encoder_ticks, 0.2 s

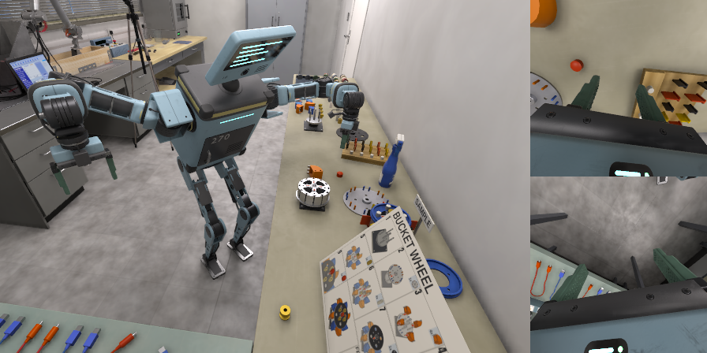R joints 75 125 -37 109 117 -93 -3, 274 -577 240, 0 0 -100, 0 100 0, 110. L joints 135 80 -96 113 95 -96 58, 430 435 122, 1 0 -100, -42 91 0, 62. Torso joints 353. Base. Camera 1066 -606 708, -62 54 -57, 64 77 3
2899,3469,1630,3293,3381,990,2016,110,3584,2964,958,3336,3129,954,2705,62,353,0,0,2048

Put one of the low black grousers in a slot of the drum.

2898,3469,1631,3293,3381,990,2017,110,3565,3044,970,3302,3105,949,2649,62,353,0,0,2048
